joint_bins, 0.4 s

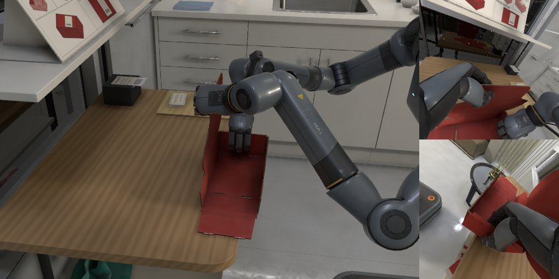R joints 36 33 -29 98 69 -89 -42, 557 -109 816, 0 -15 -99, 4 99 -15, 14, tips 17 31 123, 25 60 122, 6 61 121, -14 60 120. L joints 35 31 -18 111 54 -65 66, 630 34 1026, -2 -82 -57, -100 0 4, 0, tips 18 -45 121, 24 -58 124, 6 -59 124, -14 -61 121. Torso joints 585. Base. Camera 530 997 1487, 10 -85 -51, -99 -12 1

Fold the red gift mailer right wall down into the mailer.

124 133 142 138 142 125 128 27 128 129 128 128 128 128 128 128 128 128 129 128 128 128 128 129 128 128 128 0 128 128 128 128 128 128 128 128 128 128 128 128 128 128 128 128
